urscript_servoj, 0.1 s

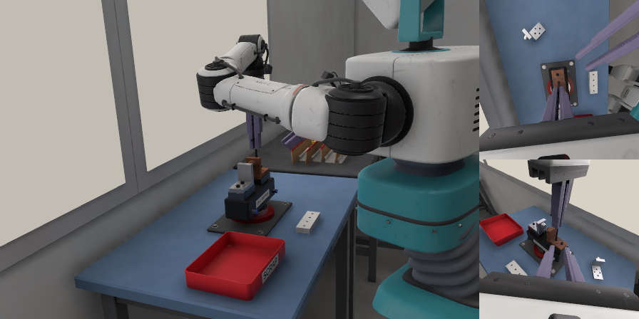R joints 64 62 -64 122 -95 44 -4, 487 -87 1049, 42 71 -57, 86 -51 0, 24. L joints 96 5 -80 64 -89 102 -4, 524 7 1060, 0 0 -100, -90 -44 0, 4. Torso joints 393. Base. Camera -344 812 1355, 73 -63 -27, -66 -75 -6
servoj([1.1233, 1.0806, -1.1205, 2.1260, -1.6613, 0.7612, -0.0696]) # right
rq_move(206) # right
servoj([1.6752, 0.0907, -1.3890, 1.1224, -1.5614, 1.7856, -0.0742]) # left
rq_move(247) # left
set_torso([0.393])
set_base([0.000, 0.000, 0.0000])

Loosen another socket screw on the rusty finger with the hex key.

servoj([1.1243, 1.0807, -1.1202, 2.1259, -1.6605, 0.7620, -0.0696]) # right
servoj([1.6763, 0.0893, -1.3938, 1.1314, -1.5574, 1.7826, 0.4521]) # left
rq_move(254) # left
set_base([0.000, 0.000, 0.0001])
